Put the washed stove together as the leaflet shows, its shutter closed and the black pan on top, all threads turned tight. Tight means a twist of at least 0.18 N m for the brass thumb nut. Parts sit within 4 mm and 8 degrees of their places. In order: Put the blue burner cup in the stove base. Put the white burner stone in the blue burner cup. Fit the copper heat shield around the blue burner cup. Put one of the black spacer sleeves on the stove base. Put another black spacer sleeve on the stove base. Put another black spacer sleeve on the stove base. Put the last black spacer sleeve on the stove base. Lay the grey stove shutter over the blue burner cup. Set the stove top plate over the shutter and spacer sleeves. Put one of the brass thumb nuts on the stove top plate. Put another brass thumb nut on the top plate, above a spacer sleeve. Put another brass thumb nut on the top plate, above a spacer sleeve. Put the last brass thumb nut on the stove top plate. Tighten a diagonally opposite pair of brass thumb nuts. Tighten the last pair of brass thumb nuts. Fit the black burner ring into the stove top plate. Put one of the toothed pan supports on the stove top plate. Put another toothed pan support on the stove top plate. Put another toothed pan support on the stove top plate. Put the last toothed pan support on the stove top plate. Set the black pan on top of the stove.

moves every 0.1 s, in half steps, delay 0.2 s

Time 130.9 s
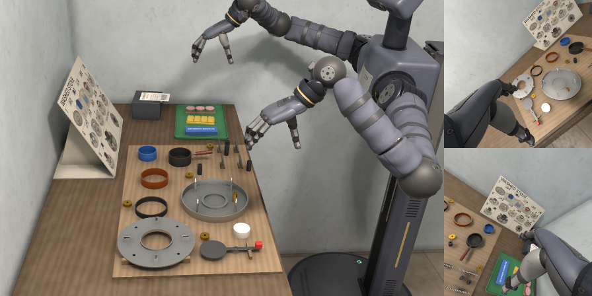C529 R499635648500600500400500503096t515488623i521606624m504606625r487607622l472604602e558619713 L538642520500600500600500497096t515512623i521394624m504394625r487393622l472396602e618643488

hold
R500494500 L500494500
R500480500e500482500 L500480500e500480500
R502464500e500464500 L500464500e500466500
R502454500e500456500 L502454502e500454500
R502456502e500456500 L502456502e500454500
R500462500e500460502 L500462500e498464502
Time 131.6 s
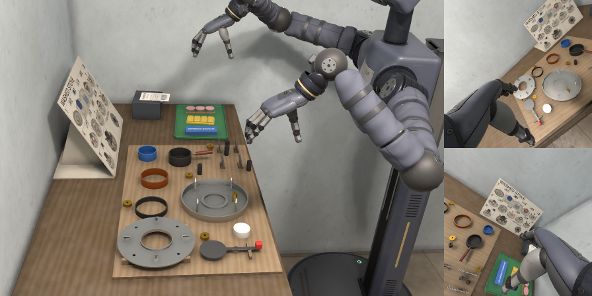C529 R499629648500600500400500502096t515488623i521606624m504606625r487607622l472604602e558615713 L538636520500600500600500497096t515512623i521394624m504394625r487393622l472396602e618638488

R500478500e500474502 L498478500e498480502
hold
L500500500
hold
hold
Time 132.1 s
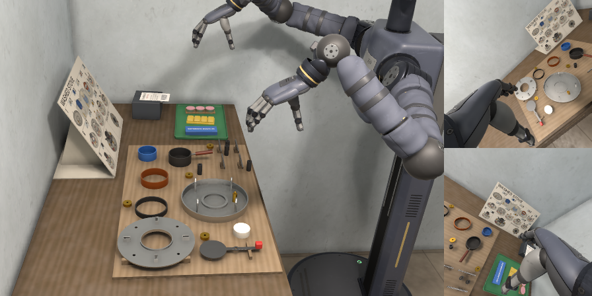C529 R499622648500600500400500502096t515488623i521606624m504606625r487607622l472604602e558607713 L538630520500600500600500497096t515512623i521394624m504394625r487393622l472396602e617630488

hold
B500500502
B500500508
B500500517
B500500526
R500498496 L502500496 B500500535
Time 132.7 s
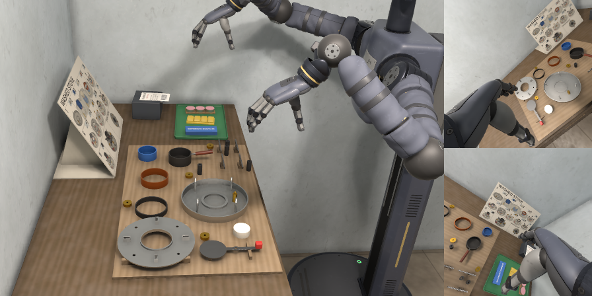C529 R499622647500600500400500502096t515488623i521606624m504606625r487607622l472604602e557607712 L539630519500600500600500498096t515512623i521394624m504394625r487393622l472396602e619630488

B500500543
R500500496 L502500498 B500500551
B500500557
B500500563
B500500569
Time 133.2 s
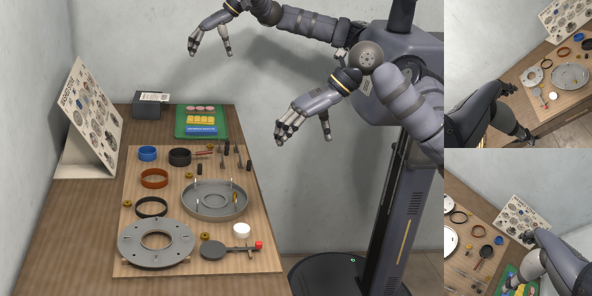C529 R497622624500600500401500487096t515488623i521606624m504606625r487607622l472604602e546607698 L556630504500600500599500513096t515512623i521394624m504394625r487393622l472396602e639631485

L502500498 B500500573
R502498498 B500500576
L502500500 B500500578
B500500579
L502498502 B500500579
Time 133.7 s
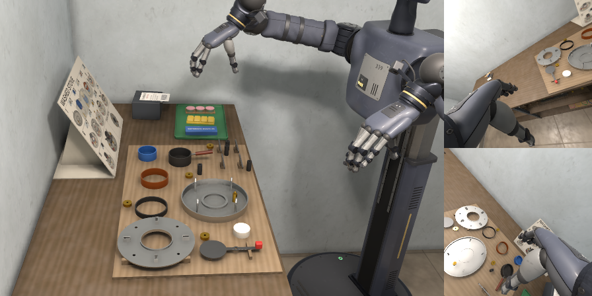C529 R503622583500600500408500461096t515488623i521606624m504606625r487607622l472604602e530607667 L591630483500600500592500539096t515512623i521394624m504394625r487393622l472396602e676631487

B500500578
B500500576
B500500573
B500500569
B500500564
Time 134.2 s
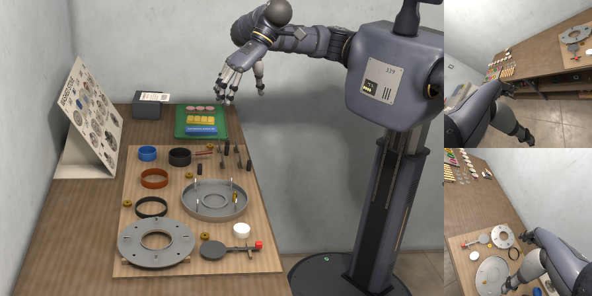C529 R522622541500600500424500435096t515488623i521606624m504606625r487607622l472604602e523607629 L637630473500600500576500565096t515512623i521394624m504394625r487393622l472396602e716631502

B500500557
L498500502 B500500550
R498500504 B500500543
B500500535
L498498500 B500500526
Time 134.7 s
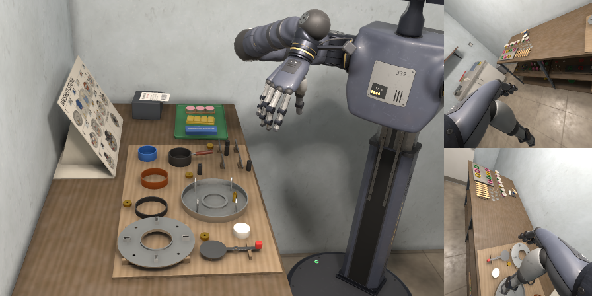C529 R546622513500600500441500419096t515488623i521606624m504606625r487607622l472604602e525607599 L673630474500600500559500581096t515512623i521394624m504394625r487393622l472396602e744631521

B500500517
R496500502 L496500502 B500500508
L496500502 B505500502
B516500500
B529500499
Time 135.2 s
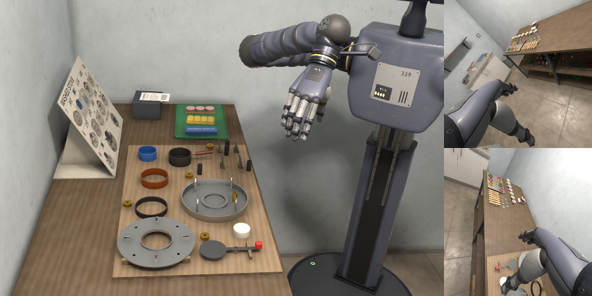C529 R556622505500600500449500414096t515488623i521606624m504606625r487607622l472604602e528607588 L686630477500600500551500586096t515512623i521394624m504394625r487393622l472396602e753630530

B542500499
B551500500
L495504491 B557500500
B559500500
B557500500
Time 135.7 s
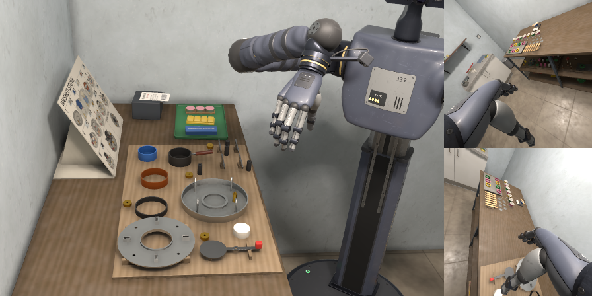C529 R546622490500600500449500414096t515488623i521606624m504606625r487607622l472604602e519607573 L677629461500600500551500586096t515512623i521394624m504394625r487393622l472396602e744630514

B552500500
B543500500
B532500501
B518500500
R505494511 B506500498
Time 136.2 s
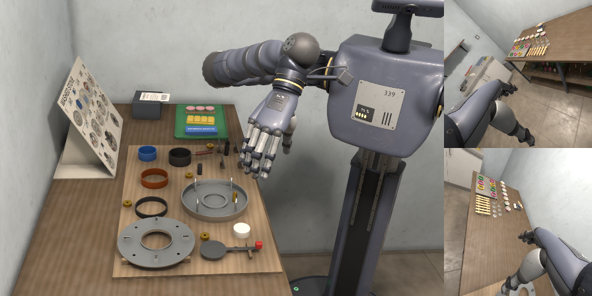C529 R531623463500600500449500414096t515488623i521606624m504606625r487607622l472604602e503607547 L661630435500600500551500586096t515512623i521394624m504394625r487393622l472396602e728630489

B500500492
B499500481
B499500468
R490504497 L490502495 B500500457
B501500449
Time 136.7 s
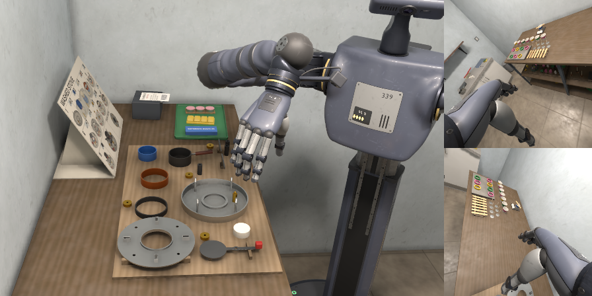C529 R526622463500600500447500415096t515488623i521606624m504606625r487607622l472604602e500607547 L656629431500600500553500584096t515512623i521394624m504394625r487393622l472396602e724630482

B500500441
B500500435
R502498504 L502498504 B500500429
R500500502 L498500502 B500500426
B500500424
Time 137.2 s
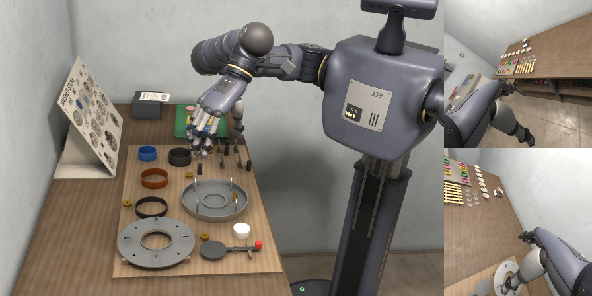C529 R503622485500600500430500428096t515488623i521606624m504606625r487607622l472604602e496607573 L624630427500600500570500572096t515512623i521394624m504394625r487393622l472396602e701629464

B500500424
B500500425
B500500428
B500500434
B500500441
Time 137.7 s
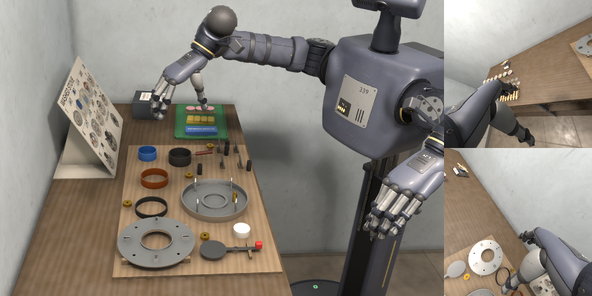C529 R481622524500600500413500452096t515488623i521606624m504606625r487607622l472604602e499607610 L579630434500600500587500548096t515512623i521394624m504394625r487393622l472396602e665629446

L502500498 B500500448
B500500457
B500500468
R502498498 B500500479
R502500496 L502500498 B500500490
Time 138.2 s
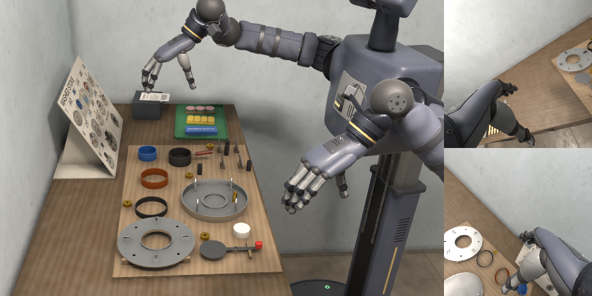C529 R472622556500600500404500472096t515488623i521606624m504606625r487607622l472604602e509607636 L548630447500600500596500528096t515512623i521394624m504394625r487393622l472396602e634629440

R503500494 L504500496
hold
hold
hold
hold
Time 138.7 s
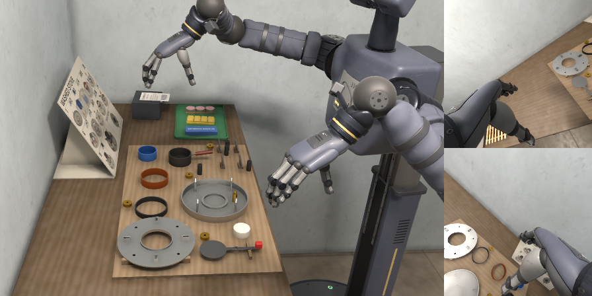C529 R471622562500600500403500476096t515488623i521606624m504606625r487607622l472604602e511607640 L544630449500600500597500524096t515512623i521394624m504394625r487393622l472396602e628630440

hold
R502502498498500500500
R505504492496498498500
R507508489492494495500
R510510485489492493500e499508506
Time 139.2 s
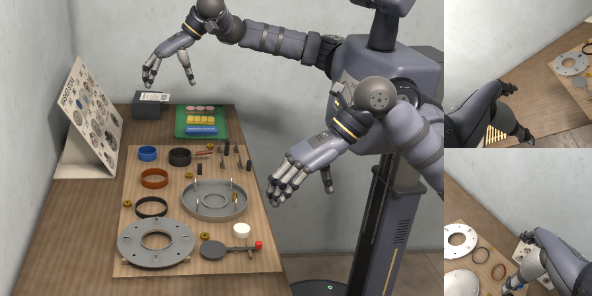C529 R472622561500600499403500476096t515488623i521606624m504606625r487607622l472604602e511607640 L544630449500600500597500524096t515512623i521394624m504394625r487393622l472396602e629630440

R512514479485490490500e501508512
R517516474481488486500e501510512
R523516468478488484500e501512512
R528514465474488483500e501518514
R532510463468486480500e500524516
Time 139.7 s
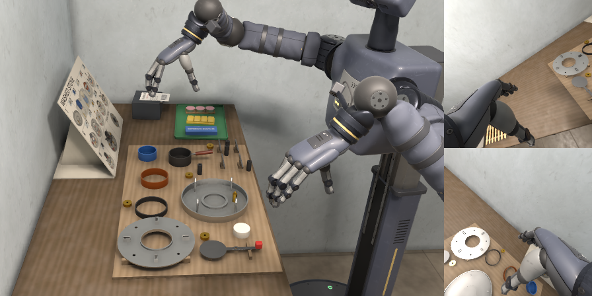C529 R475626556509599488406505467096t515488623i521606624m504606625r487607622l472604602e511609642 L544630449500600500597500524096t515512623i521394624m504394625r487393622l472396602e629630440

R538506460464486476500e502526520
R540500460461488472500e502526518
R542492462457490467500e504528523
R544482462451492465500e503530525
R542470466448494460500e505530525
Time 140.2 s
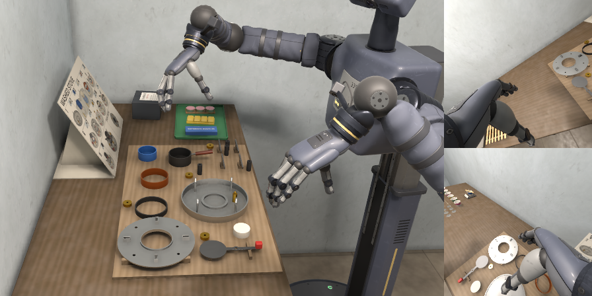C529 R485628544532586461412511453096t515488623i521606624m504606625r487607622l472604602e511615646 L544629449500600500597500524096t515512623i521394624m504394625r487393622l472396602e629630440

R537458474447498454500e507530527
R530446481443504448500e508534523
R519434490440508439500e509536525
R504424500439512429500e511538525
R487420513441514415500e512540521
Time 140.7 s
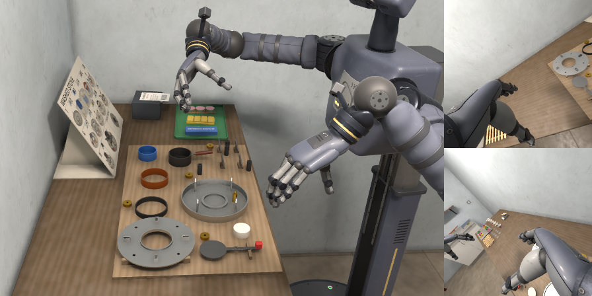C529 R497616534560539430420519443096t515488623i521606624m504606625r487607622l472604602e513624653 L544629449500600500597500524096t515512623i521394624m504394625r487393622l472396602e629630440

R467422525442516405500e512536519
R448432535443514395500e512540515
R431450545446510386500e513538513
R418474550449506378500
R412500553447504374500
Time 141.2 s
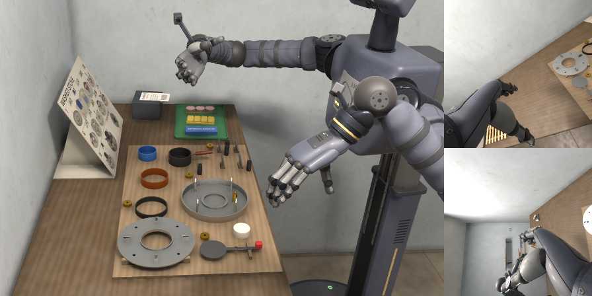C529 R491592538541448425439545435096t515488623i521606624m504606625r487607622l472604602e516634659 L544630449500600500597500524096t515512623i521394624m504394625r487393622l472396602e629630440

R410528553447502370500
R414558549448498368500
R425584544448498368500
R442608538449500370500
R462626532453502372500
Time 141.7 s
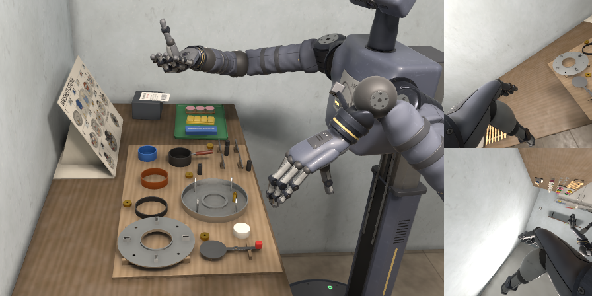C529 R463594554446424463500544410096t515488623i521606624m504606625r487607622l472604602e520643662 L544629449500600500597500524096t515512623i521394624m504394625r487393622l472396602e629630440

R485634527459504375500
R506634523464506382500
R524628521473510391500
R538616522482510402500e508494519
R543600529491510413500e505476529
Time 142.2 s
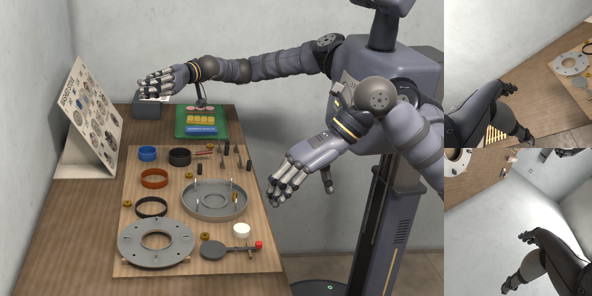C529 R453632564403516482516485403096t515488623i521606624m504606625r487607622l472604602e524651666 L544630449500600500597500524096t515512623i521394624m504394625r487393622l472396602e629630440

R540582538502510426500e503462532
R533564550509510437500e500450534
R521548565512512447500e502440536
R512534578513514457500e509434543
R507520585512514465500e514434542
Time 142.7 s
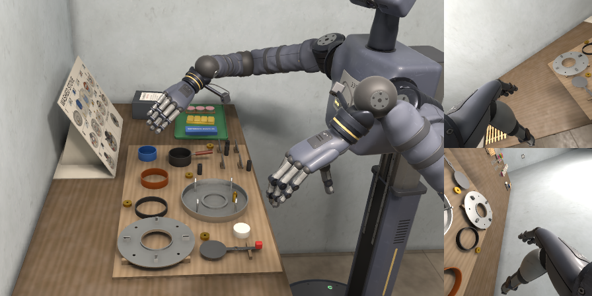C529 R465661573441580489488477403096t515488623i521606624m504606625r487607622l472604602e526644673 L544630449500600500597500524096t515512623i521394624m504394625r487393622l472396602e629630440

R503512587509514469500e520440542
R503504583507516471500e522444539
R504500579503516474500e524452535
R504498573500516478500e527460533
R507496565498516478500e527470529
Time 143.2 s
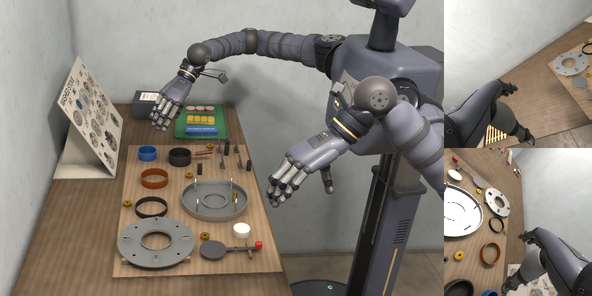C529 R468667597471596503469494405096t515488623i521606624m504606625r487607622l472604602e531627685 L544630449500600500597500524096t515512623i521394624m504394625r487393622l472396602e629630440

R508494559498516480500e524476525
R507494551496514483500e524482525
R508494541496512485500e524484517
R508494535495510487500e519488514
R505494529495508491500e517490512
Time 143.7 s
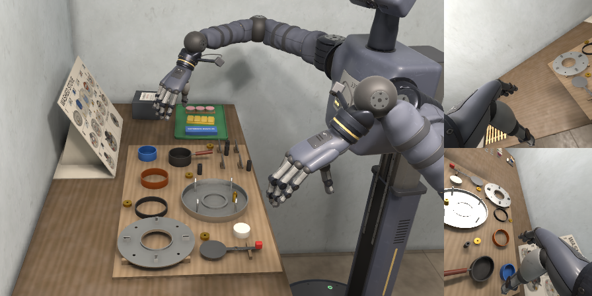C529 R471666614491600504454499411096t515488623i521606624m504606625r487607622l472604602e538619693 L544629449500600500597500524096t515512623i521394624m504394625r487393622l472396602e629630440

R504496521497506494500e509492507
R503498512498506496500e508494505
R503500506
R502498502500500498500
hold
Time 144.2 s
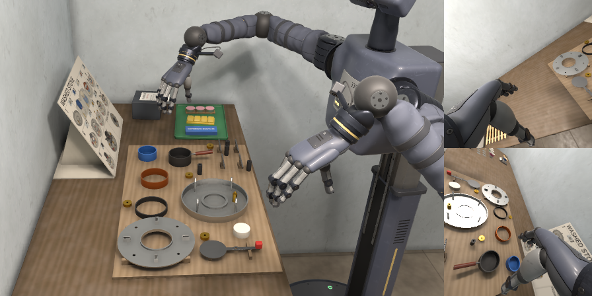C529 R473665621499600500447500415096t515488623i521606624m504606625r487607622l472604602e542616696 L544629449500600500597500524096t515512623i521394624m504394625r487393622l472396602e629630440

hold
hold
hold
Li501500500r500511501l500502501
Li502500500m501500500r500542494l502524507
Li502500500m502500500r502563467l506554496
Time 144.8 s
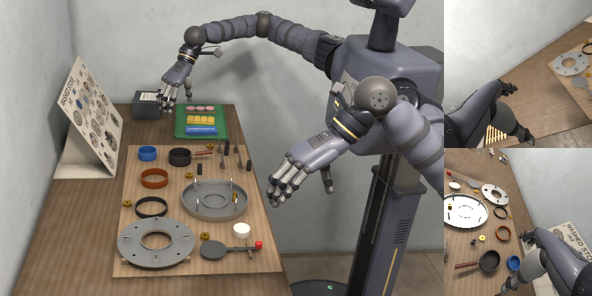C529 R473665622500600500447500415096t515488623i521606624m504606625r487607622l472604602e543616696 L544629449500600500597500524096t515512623i521394624m504394625r487394622l472396602e629630440

Lr503549448l507560468
Lr502521458l505536455
Ll501510466
Ll500499485
Lr500500498
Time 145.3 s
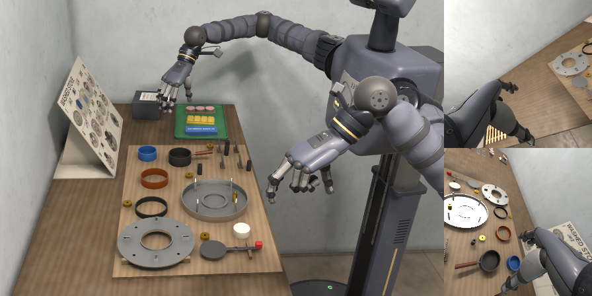C529 R473665622500600500447500415096t515488623i521606624m504606625r487607622l472604602e543616696 L544630449500600500597500524096t515512623i523394624m506394625r490461572l479462569e629630440

Lr500500498l500499497
Ri501500500r500489501l500498501 Lr500500498
Ri502500500m501500500r500458494l502476507 Lr500500498
Ri502500500m502500500r502437467l506446496 Ll501500500
Rm502500500r503451448l507440468 Lr500499499
Rl505464455 Lr500499499
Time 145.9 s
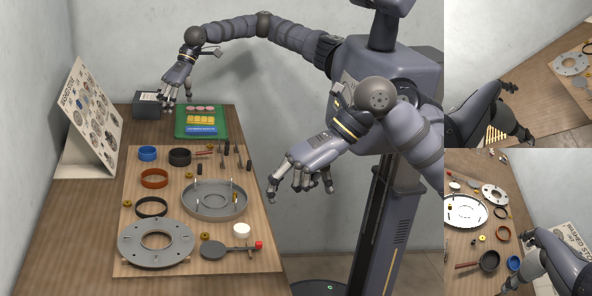C529 R473665622500600500447500415096t515488623i522605624m504606625r487588622l472596606e543616696 L544630449500600500597500524096t515512623i523394624m506394625r490461568l478461560e629630440

Rl501490466
Rl500501485
Rt500501500i500498501m500499500r500501495 Lt500499500i500502500m500501500
R492512501t500509501i500492501m500491500l500501497 L497510512500504500500t500491501i500512501m500509500
R480528500t500511501m500488500 L493528529500508500500t500488501i501515501m500512500
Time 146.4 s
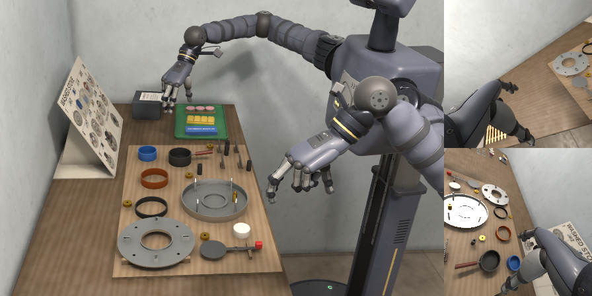C529 R473665622500600500447500415096t515488623i523606624m506606625r490539570l478538562e543616696 L544630449500600500597500524096t515512623i523394624m506394625r490460566l479461560e629630440

R464548498500502500500t500507501m500490500 L487550549500514500500t500486501i501513500m500512500
R450566499t500505500i501496500 L481568566500520500500t500489500i500511500m500512500
R440578500500502500500t500504500i500498500 L478578578500522500500t500490500i500505500m500511500
R436584501t500512501i500494501m500495500r500500498l501500498 L477580584500524500500t500494500i500504500m500505500
R438582501500502502500t500499500i500498500m500499500r499500500l501500500 L477582586500524500500t500498500i500501500m501500500
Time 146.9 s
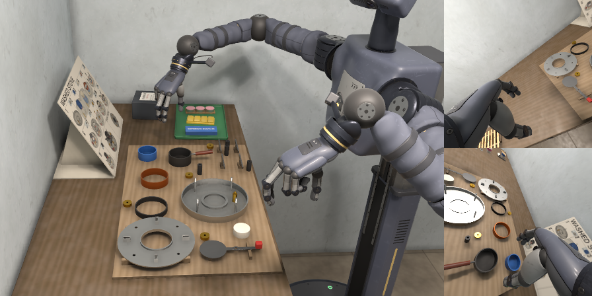C529 R466675621500600500447500415082t515499624i523596625m506594625r490540566l478539559e538619692 L541640460500600500599500514070t515496625i524413625m506409625r490460566l479461560e627638441

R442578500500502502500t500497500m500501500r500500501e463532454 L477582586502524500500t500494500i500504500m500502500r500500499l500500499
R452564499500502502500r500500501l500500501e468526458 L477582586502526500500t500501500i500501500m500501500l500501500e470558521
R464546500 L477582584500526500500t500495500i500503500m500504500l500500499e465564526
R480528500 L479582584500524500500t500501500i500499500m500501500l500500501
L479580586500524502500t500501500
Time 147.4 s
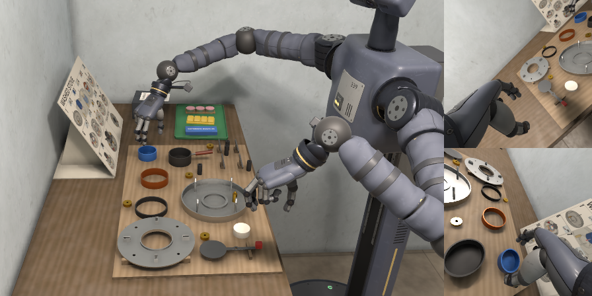C529 R449696621500600500445500416077t515501625i524593626m506593625r490540566l479539559e527628680 L535663483500600500600500490056t515488624i524418625m506416625r490460566l479461559e620651445

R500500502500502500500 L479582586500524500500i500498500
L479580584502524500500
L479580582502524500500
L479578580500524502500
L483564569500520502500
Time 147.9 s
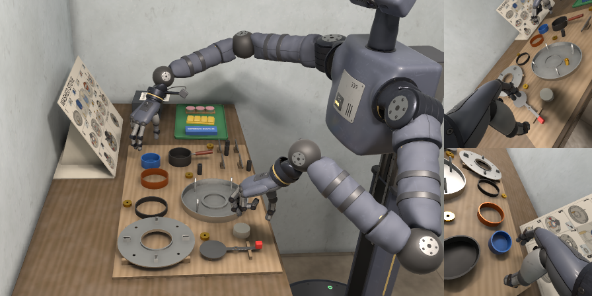C529 R447700622500600500444500417078t515501625i524593626m506593625r490540566l479539559e525630678 L528686507500600500594500467057t515489624i524417625m506417625r490460566l479461560e610668455

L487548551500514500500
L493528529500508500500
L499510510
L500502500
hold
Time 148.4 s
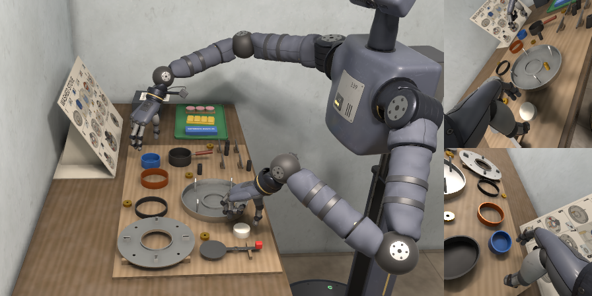C529 R447700622500600500444500417078t515501625i524593626m506593625r490540566l479539559e525630678 L524701524500600499588499452058t515489624i524417625m506417625r490460566l479461560e605678465

hold
R503500490
R509500477
R514500463
R517498454
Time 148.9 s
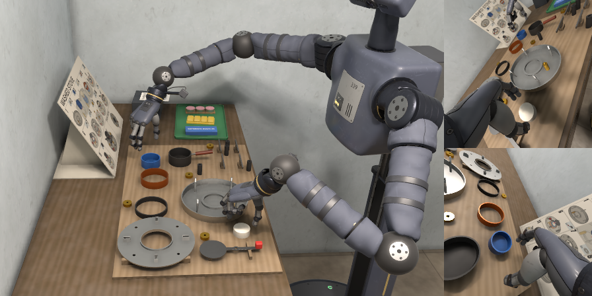C529 R447700621500600500444500417078t515501625i524593626m506593625r490540566l479539559e525630678 L524702524500600500588500452058t515489624i524417625m506417625r490460566l479461560e605678465

R517498456
R514500463
R508500479
R503500492
hold
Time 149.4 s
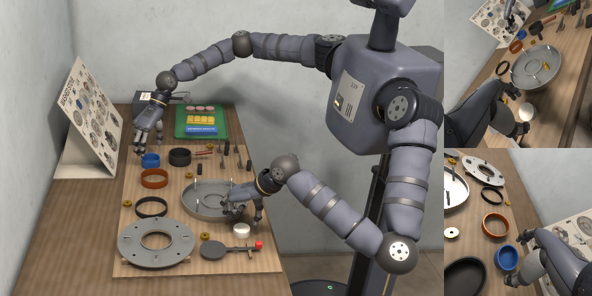C529 R451700610500600500444500417078t515501625i524593626m506593625r490540566l479539559e524629676 L524702524500600500588500452058t515489624i524417625m506417625r490460566l479461560e605678465

hold
R500502500
R500520500
R500538500t500503500i500496500m500496500
R500546500m500495500
R500540502t500504500i500496500m500495500
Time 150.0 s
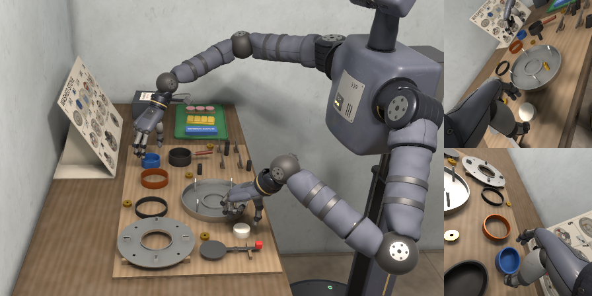C529 R451702609500600500444500417078t515501625i524593626m506593625r490540566l479539559e523630675 L524702524500600500588500452058t515489624i524417625m506417625r490460566l479461560e605678465

R502524502t500503500i500496500m500495500
Rt500503500i500495500m500495500
Rt500503500i500495500m500495500
Rt500503500i500495500m500495500
Rt500503500i500495500m500495500
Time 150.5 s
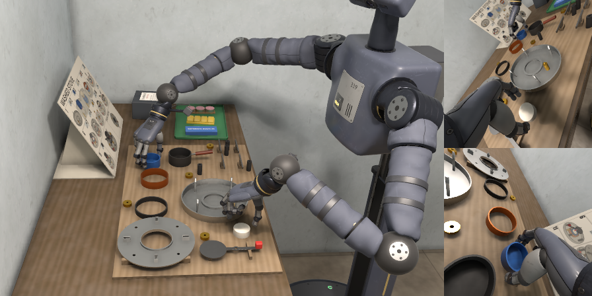C529 R451710609500600500444500417065t515505625i524586625m506585625r490540566l479539559e523634673 L524702524500600500588500452058t515489624i524417625m506417625r490460566l479461560e605678465

R500500500t500499500i500495500m501500500
Rt500502500i500499500m500499500
Rt500510500i500498500m500496499r500500498l500500499
R500496498t501518499i499495499m500492498r500500497l501500497e496490498
R505478494t501518498i499492499m500491498r500500497
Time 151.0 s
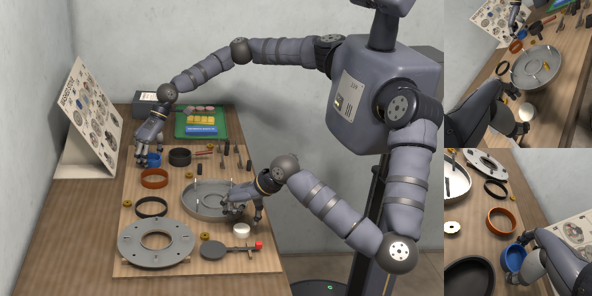C529 R451710609500600500444500417060t515506625i524581626m506582626r490540566l479539559e523634673 L524702524500600500588500452058t515489624i524417625m506417625r490460566l479461560e605678465

R513458487t501518498i499491499m500490498r500500497l501501497
R535446470i499490499r500500497
R558444448r500500497l500500498
R574448431r500500497l500500498
R582456426
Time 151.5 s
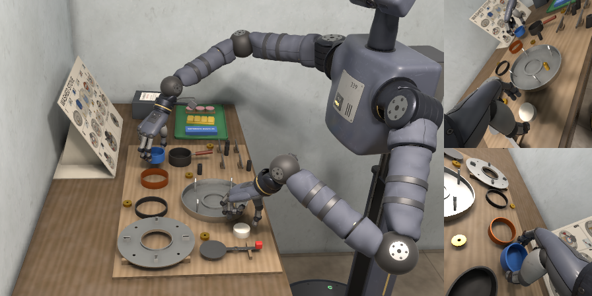C529 R457700604500600500444500417057t515509624i523581625m506581625r490540561l479540555e524628676 L524702524500600500588500452058t515489624i524417625m506417625r490460566l479461560e605678465

R585464423i500491499r500501497l500501498e491470489
R587472419e486476480
R587482419e481488472
R589490419r500501499l500501499
R587502419
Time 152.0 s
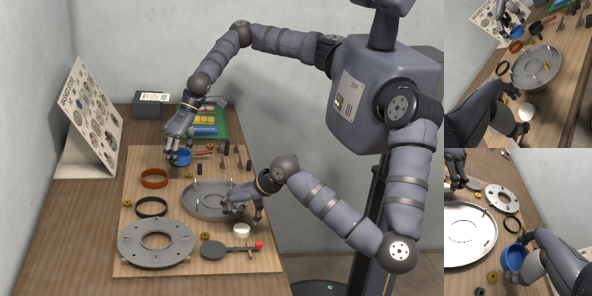C529 R480690583500600500445500417057t515508624i524580625m506581625r490541557l479541552e523620675 L524702524500600500588500452058t515489624i524417625m506417625r490460566l479461560e605678465

R585520421
R574544431r499501499l500500499
R558562446
R535564470
R513554489
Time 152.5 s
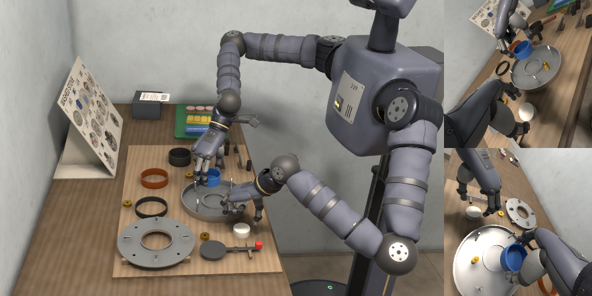C529 R502696562500600500445500417057t515508624i524580625m507581625r490542556l478542551e516625662 L524702524500600500588500452058t515489624i524417625m506417625r490460566l479461560e604678465

R502530498
R502508500
hold
hold
R498502500 L502516498
